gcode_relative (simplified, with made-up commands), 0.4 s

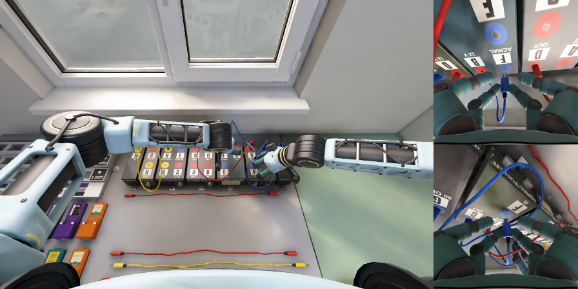R 445 -160 98, 37 33 -87, -67 74 0, 32, tips 19 -24 109, 19 24 109, -19 16 133, -19 -10 132. L 517 -25 100, 49 -8 -87, 17 99 1, 32, tips 19 24 109, 19 -24 109, -19 -15 133, -19 12 133. Base. Head 0 53. Camera 128 -1 636, 60 0 -80, 0 -100 0

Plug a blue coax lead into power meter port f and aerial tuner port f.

T1 G91 G1 X0.1 Y0.4 Z-0.3 A0.0 B0.0 C0.0 S31.7
T2 G91 G1 X-0.2 Y-0.4 Z-1.1 A0.0 B0.0 C0.0 S32.0
